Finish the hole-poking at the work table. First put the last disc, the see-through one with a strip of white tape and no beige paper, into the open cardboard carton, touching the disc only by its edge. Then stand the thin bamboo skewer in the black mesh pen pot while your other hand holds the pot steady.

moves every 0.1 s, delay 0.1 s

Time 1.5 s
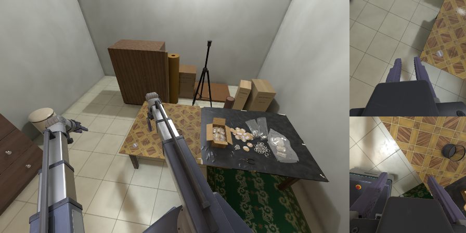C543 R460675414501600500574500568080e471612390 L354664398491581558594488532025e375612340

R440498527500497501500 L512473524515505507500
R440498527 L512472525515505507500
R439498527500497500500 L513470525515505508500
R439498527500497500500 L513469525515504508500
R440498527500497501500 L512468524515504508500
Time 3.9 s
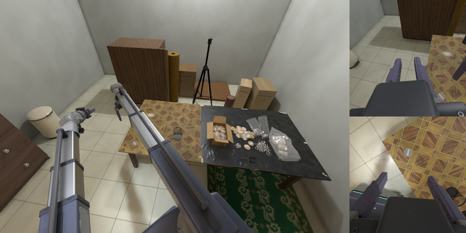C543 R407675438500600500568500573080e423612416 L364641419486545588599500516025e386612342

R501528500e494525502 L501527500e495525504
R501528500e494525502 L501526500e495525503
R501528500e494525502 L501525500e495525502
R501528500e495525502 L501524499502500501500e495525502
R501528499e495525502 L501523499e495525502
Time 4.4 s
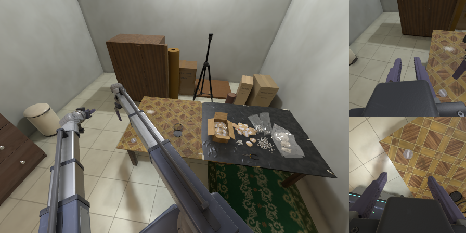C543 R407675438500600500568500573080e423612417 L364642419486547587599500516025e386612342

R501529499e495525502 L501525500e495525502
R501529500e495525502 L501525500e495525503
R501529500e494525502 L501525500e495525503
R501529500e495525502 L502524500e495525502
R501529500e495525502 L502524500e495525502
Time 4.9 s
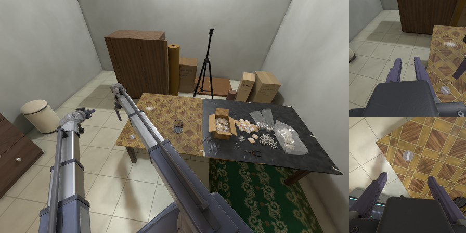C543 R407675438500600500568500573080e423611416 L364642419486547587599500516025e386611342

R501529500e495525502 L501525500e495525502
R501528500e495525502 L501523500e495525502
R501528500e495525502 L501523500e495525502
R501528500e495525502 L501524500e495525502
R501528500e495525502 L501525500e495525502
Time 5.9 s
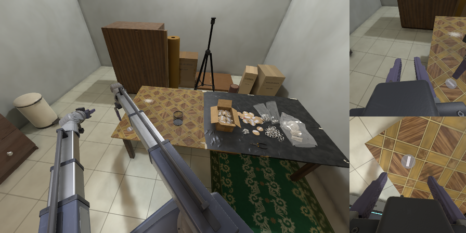C543 R407675438500600500568500573080e422612417 L363642419486547587599500516025e386612342

R501529500e495525502 L501524500e496525502
R501528500e496525501 L501524500e496525502
R501529500e496525501 L501524500e496525502
R500528500e496525501 L501524500e496525502
R500528500e496525501 L501524500e496525502
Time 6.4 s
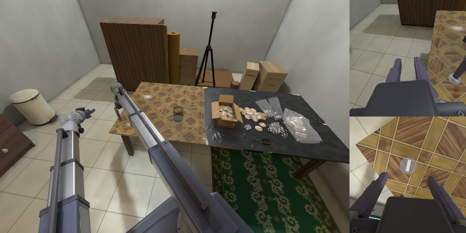C543 R407675438500600500568500573080e422611417 L363642419485547587599500516025e386611342

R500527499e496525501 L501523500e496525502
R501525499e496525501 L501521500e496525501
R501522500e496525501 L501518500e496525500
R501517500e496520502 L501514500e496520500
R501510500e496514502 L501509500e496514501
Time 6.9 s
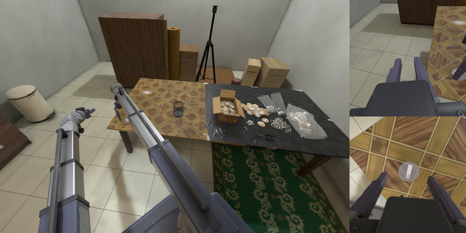C543 R407675438500600500568500573080e422611417 L363641419485545588599500516025e386611342

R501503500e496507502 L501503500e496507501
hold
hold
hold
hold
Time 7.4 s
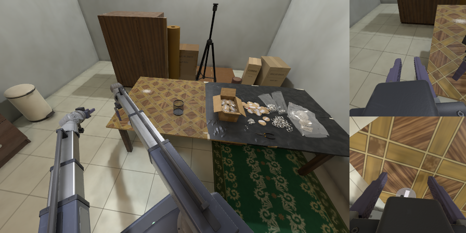C543 R407675438500600500568500573080e422612417 L363641419485545588599500516025e386612342

R508497493
R516497485
R523496480
R524496479
R520496483
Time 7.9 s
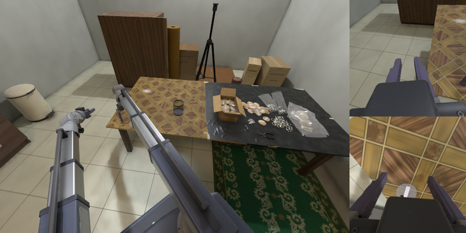C543 R413675433500600500568500573080e426612412 L363641419485545588599500516025e386612342

R515496487
hold
R503496497
hold
hold
R504496498
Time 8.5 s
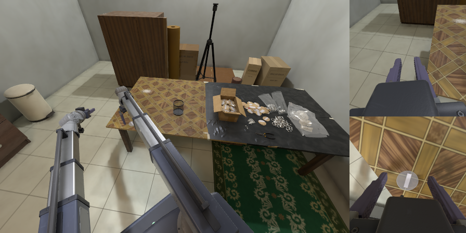C543 R417675428500600500568500573080e432612407 L363641419485545588599500516025e386612342

R506496495
R509496493
R508496493
hold
hold
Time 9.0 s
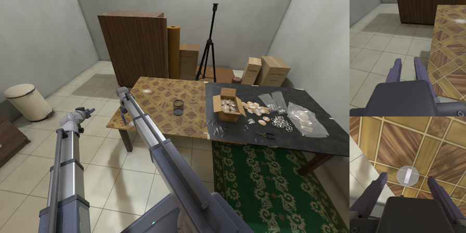C543 R420675426500600500568500573080e435612404 L363641419485545588599500516025e386612342

R501497500
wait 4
R500501500e496504502 L501501500e496504501
R500508500e496511502 L501507500e496511501
R501513500e496515502 L501512500e496515501
R501511500e496513502 L500510500e496513501
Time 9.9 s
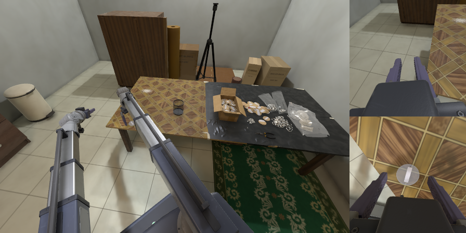C543 R420675426500600500568500573080e435613404 L363641419485545588599500516025e386613342

hold
hold
L501496500
hold
hold
R500497500500500500467
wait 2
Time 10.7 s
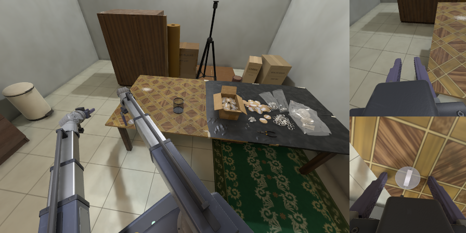C543 R420675426500600500568500573080e435612404 L363641419485545588599500516025e385612342

hold
hold
hold
hold
hold
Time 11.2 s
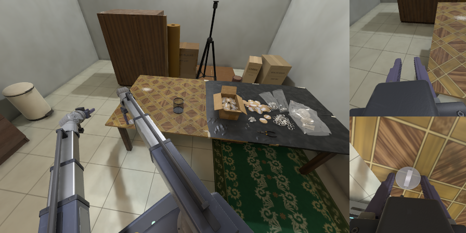C543 R420675426500600500568500573049e435612404 L363641419485545588599500516025e386612342

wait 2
R501497500500500500497
hold
R501494500e497497501 L501494500e496497501
R501488500e497491501 L501487500e496491501
R501479500e497483501 L501479500e496483501
R501472499e497477501 L501471499e497477500
R501466499e497475501 L501466499e497475499
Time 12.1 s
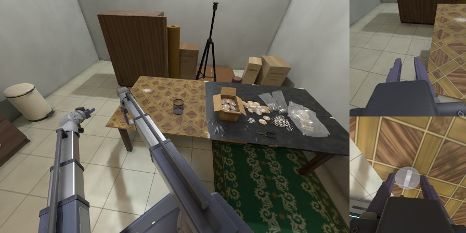C543 R421675426500600500568500573049e435612404 L363641419485545588599500516025e386612342

R500464500e496474501 L501464500e497474499
R500465500e496475502 L501466500e496475500
R500465500e496475502 L501467500e496475501
R501465500e496475501 L501469500e496475501
R501465500e496475502 L501469500e496475501
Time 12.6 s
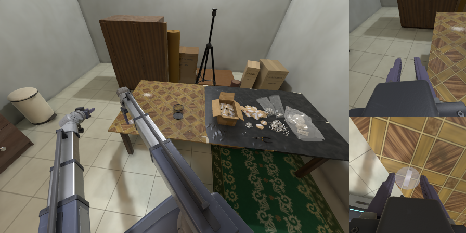C543 R421675426500600500568500573049e435613404 L363640419485544589599500516025e386613341

R501466500e496475502 L501469500e496475501
R501467500e496475502 L501470500e496475502
R500471500e496475502 L501474500e495475503
R500479500e496482502 L501482500e495482503
hold
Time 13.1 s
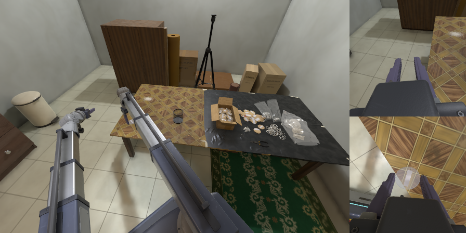C543 R421675426500600500568500573049e435613404 L363641419485545588599500516025e386613342

R501497500
hold
hold
hold
R514497502500500500496
R529497505500499500500
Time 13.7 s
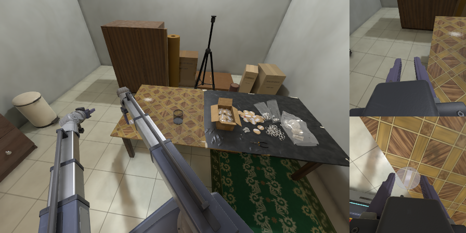C543 R421675426500600500568500573049e435612404 L364641419485545588599500516025e386612342

R547497508500498501500 L501496500
R556497510500497501500
R562497511
R562498511500498499500
R562498511500497499500
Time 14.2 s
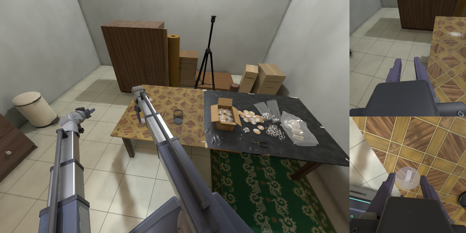C543 R444675430499600500566501576049e454612406 L363641419485545588599500516025e386612342

R562498512
R562497512500497500500
R562498511500497500500
R563498511500497500500
R562498511500498500500
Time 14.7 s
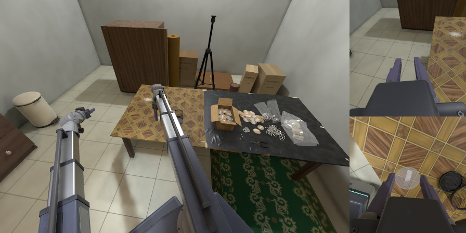C543 R476675435499600500561501579049e484612411 L363641419485545588599500516025e386612342

R562498512500498499500
R562498511500497499500
R562498511
R561498511500497500500
R561499512
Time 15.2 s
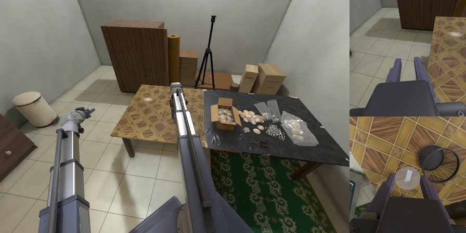C543 R503675440500600499559501581049e504612415 L363641419485545588599500516025e386612342

R563499512500497500500
R563499511501497500500
R562499511501497500500
R562499511500498500500
R562499512500498499500
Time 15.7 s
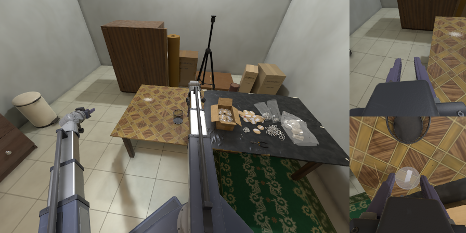C543 R532674445499600500555500584049e529612419 L363641419485545588599500516025e386612342

R562500511500497499500
R562500511500497500500
R562500511500497500500
R561500511
R562500511500497499500
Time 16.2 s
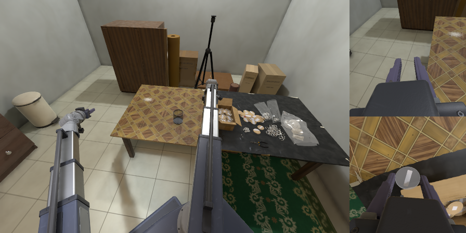C543 R561674450500600500551501586049e554612425 L363641419485545588599500516025e386612342

R563500511500497500507
R562500512500497500500
R561500511500498500500
R555501510500498500500
R547501508500498500500
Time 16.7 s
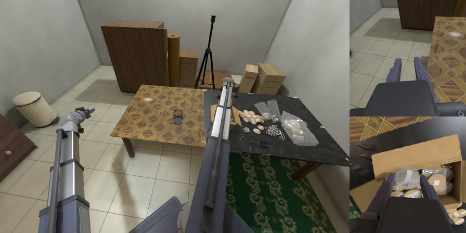C543 R590674455500600499547501588049e580612432 L363641419485545588599500516025e386612342

R535501506
R525501504
R513501502
hold
R501501500
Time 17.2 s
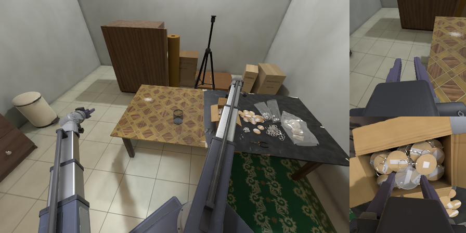C543 R603674458500600499546501589049e594612435 L363641419485545588599500516025e385612342

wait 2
R501503500 L501499500
R501510500e496509500 L501505500e496509502
R501519500e496517500 L501515500e496517502
R500528500e496524500 L501523500e496524502
R500530500e496526500 L501525500e496526502
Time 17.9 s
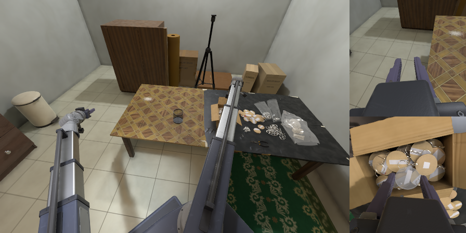C543 R603674458500600499546501589049e594613435 L363641419485545588599500516025e385613342

R500528500e496526500 L501522500e496526501
R501522500e497520500 L501516500e497520501
hold
hold
hold
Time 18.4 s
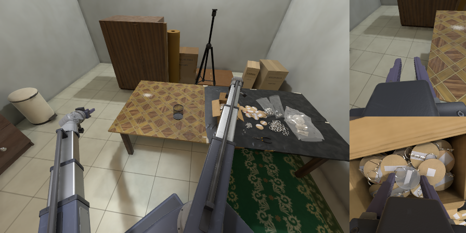C543 R603674458500600499546501589049e594612435 L363641419485545588599500516025e385612342

hold
hold
R501502500500499500512
hold
hold
hold
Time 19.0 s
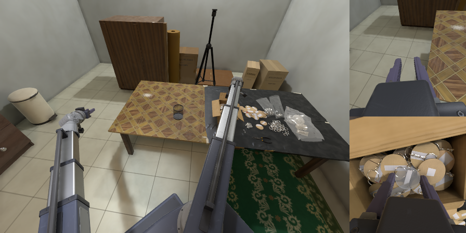C543 R603674458500600499545501589049e594612435 L363641419485545588599500516025e385612342

hold
hold
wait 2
R500501500504500508500
R500499500508500516500
R502494499512501523500
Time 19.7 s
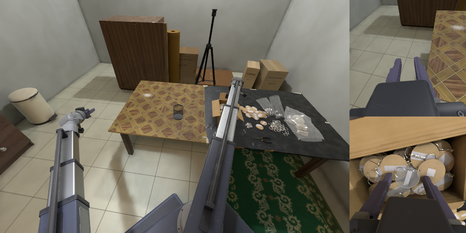C543 R603674458497600501545501589061e595612434 L363641419485545588599500516025e385612342

R501487500513500526500
R500480499514500529500
R497473497514500529465
R487469487514499527500
R475469476512499524500
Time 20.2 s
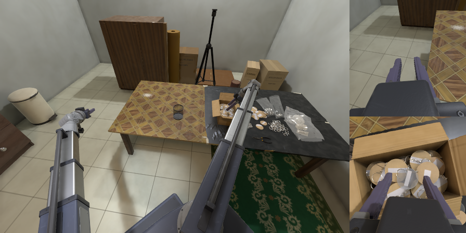C543 R603666457458588521545501589061e617612423 L363641419485545588599500516025e385612342

R464475466509498518500
R459482460506498512500
R456491458503497507500
R456497457501497503500
R455502458500497501500
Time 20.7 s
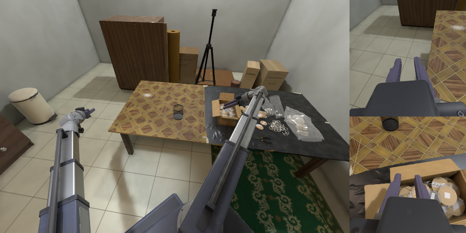C543 R584655440435570530542500591026e609612399 L363641419485545588599500516025e385612342

R456506458499497498500
R459516460496497492500
R461527463493497484500
R464535465490498477500
R465536467489498473500
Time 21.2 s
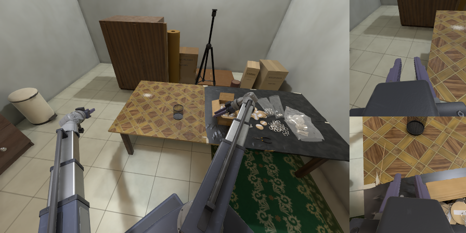C543 R564661421444579523538500592026e584612384 L363641419485545588599500516025e385612342

R469530469490498474500
R472522472492498478500
R478513478495499485500
R485507485497499492500
R492503492
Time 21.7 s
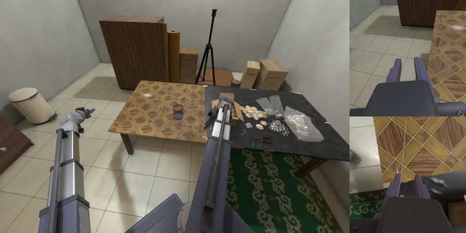C543 R550672409474596511536499593026e558612378 L363641419485545588599500516025e386612342

R497502497
hold
hold
R501503500 L501499500
R501510500500500500500e497508501 L501505500e496508501
R501519500e497517501 L501514500e496517501
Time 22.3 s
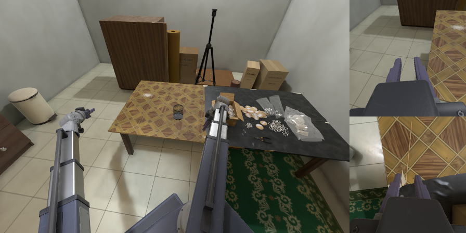C543 R548672407476597509535500594026e557612378 L363641419485545588599500516025e385612342

R501527500e495523502 L501522500e496523502
R501532500e495526502 L501528500e496526503
R501533500e495526502 L501528500e496526503
R500533500e495525502 L501527500e496525503
R500530500e497525501 L501523500e496525501
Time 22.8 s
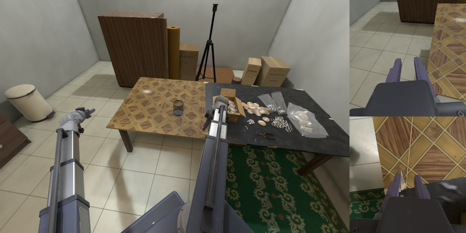C543 R549672407477597509535500594026e556611378 L363642419486546587599500516025e385611342

R500524500e500523500 L500516500e497523499
L500507500
hold
hold
hold
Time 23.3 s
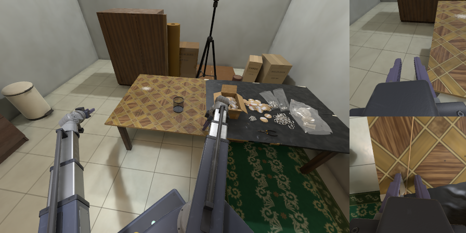C543 R548672407476597509535500594026e556612378 L363641419485545588599500516025e385612342

hold
R501503500499500498500
R501504500498500495474
hold
L501497500
hold
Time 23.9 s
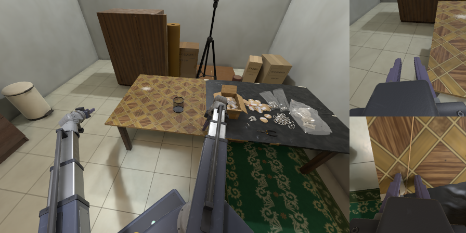C543 R549672408480598508535500594026e554612379 L363641420485545588599500516025e385612343

hold
hold
hold
hold
hold
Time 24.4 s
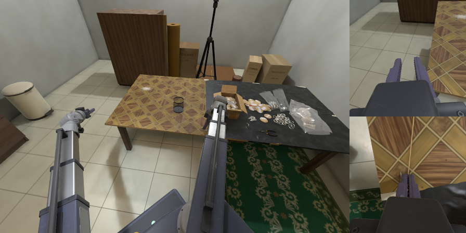C543 R549672408480598508535500594001e555612379 L363641420485545588599500516025e385612343

hold
R500500501498505505500 L508498503499501500500
R498497501496510511500 L516498506499502500500
R490491500494515518500 L526497510500503500500
R481485498493519522500 L532496511500504500500
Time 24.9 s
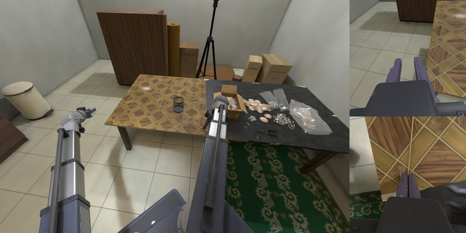C543 R548672407472596506543506590001e559612380 L367641421487546588599500515025e388612344

R477481498492521524500 L536497513500505500500
R477478499491521524500 L539498514499505500500
R479477501489521523500 L539498515499505500500
R481475503488521522500 L541498515500506500500
R482473504487522522500 L542497515500506500500
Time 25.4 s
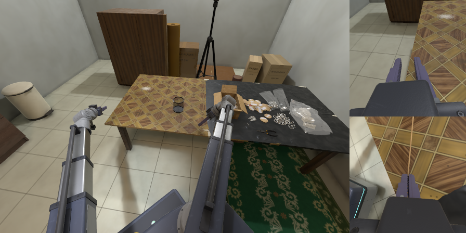C543 R537662407441581508562538568001e566612379 L384642427494546588600500507025e399612349

R482472505487522522500 L543497515500506500500
R482471507486521522500 L543498515500506500500
R482470509486521522500 L543498515499506500500
R483470510485520522500 L544498515499506500500
R483469511484520522500 L545498515500506500500
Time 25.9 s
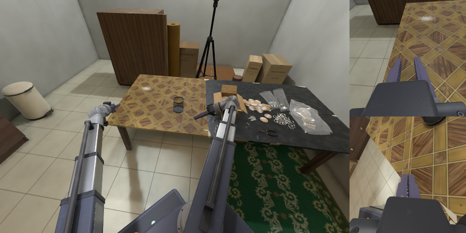C543 R529650410422561516562569537001e568612377 L402642434502547588600500498025e409612354

R484469513483519522500 L544498515500506500500
R484469514483519522500 L545498514500506500500
R484469515483518522500 L545499514500505500500
R486470516483518522500 L545499514500505500500
R487470518482517523500 L545498514500506500500
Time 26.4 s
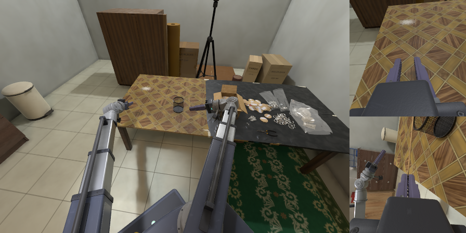C543 R520633417412535531535594495001e566612374 L425642441510547587599500488025e426612362

R489470518482517523500 L544498514500506500500
R490471519482516523500 L544498513499506500500
R491472519482515524500 L546499513499505500500
R492474519482515524500 L544498513499505500500
R494475520482515524500 L545498513500505500500
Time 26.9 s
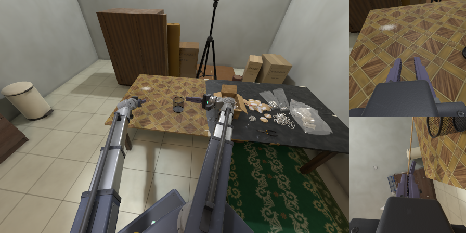C543 R515620426413513548493592462001e560612373 L446642447518548586598500479025e439612369

R495477520482514524500 L544498513500506500500
R496479521482514525500 L545499513500506500500
R498482520482513525500 L545499512500505500500
R499484520482513525500 L545499512500505500500
R501487520483513525500 L545499511500505501500
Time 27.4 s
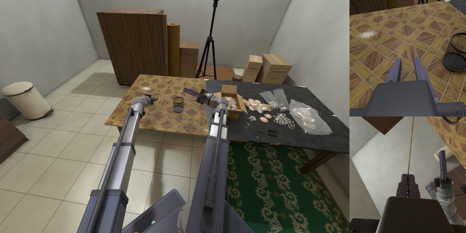C543 R513610435423498564453570446001e554612371 L465643453525548584596500472025e450612375

R501490520483513525500 L544499512500505501500
R502494519482513525500 L544499511500505500500
R503499519482513524500 L543500511500505500500
R503502516484512522500 L539500510500504500500
R503504514486510519500 L534500508500504500500
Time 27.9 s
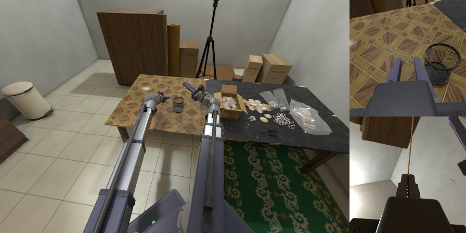C543 R513606445443491582419523446001e543612370 L488643459532549581593500463025e468612383

R503503510489507514500 L525499506
R503503507493505510500 L518499503500502500500
R502502503496503505500 L509499502
hold
L501499500
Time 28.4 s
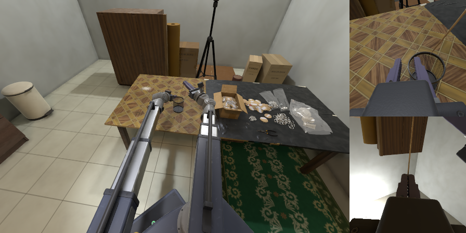C543 R514607449452493588412500452001e540612369 L497643461535549580592500460025e473612386

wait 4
R502500500
hold
hold
hold
L502505501497500502500
L502511503494500503500
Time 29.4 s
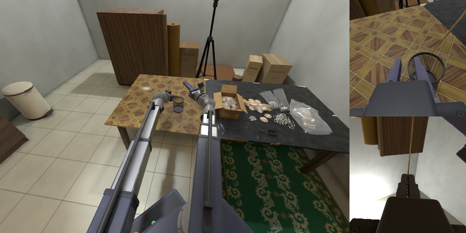C543 R514607449452493588412500452001e540612369 L497643461535549580592500460025e473612386

L503516504491500504500
L503516504491500504500
L503513503492500503500
L502509503494500503500
hold
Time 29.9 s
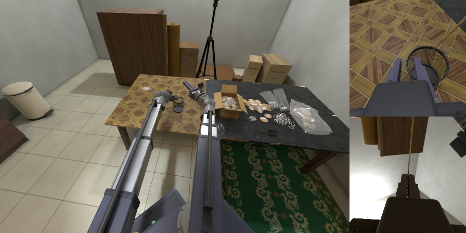C543 R514608449452493588412500452001e540612369 L498650463532560573592500460025e476612392

L501501500
hold
L501499500500500500483
L501499500
hold
hold
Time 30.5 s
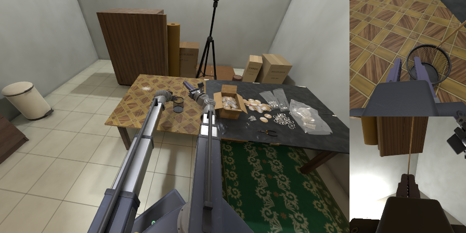C543 R514608449452493588412500452001e540612369 L498651463531562572592500460025e476612393

hold
hold
L501499500500500500497
hold
hold
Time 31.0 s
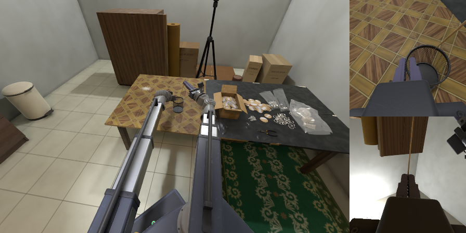C543 R514608449452493588412500452001e540612369 L498651463531562572592500460007e476612393

R498510505496500498500
R495520512492500496500 L501499500
R492532519488500493500
R491538523485500492500
R492542522483500491500
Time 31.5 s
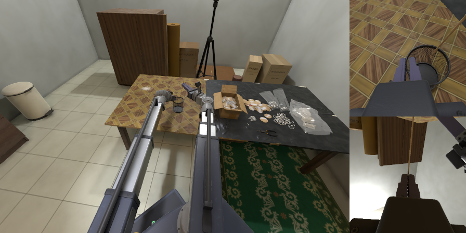C543 R511617455452509587412500452001e538612375 L498651463531562572592500460006e476612393

R494543519483500491500
R497539513484500491500
R499533508487500492500
R501525504490500494500
R502517502493500496500
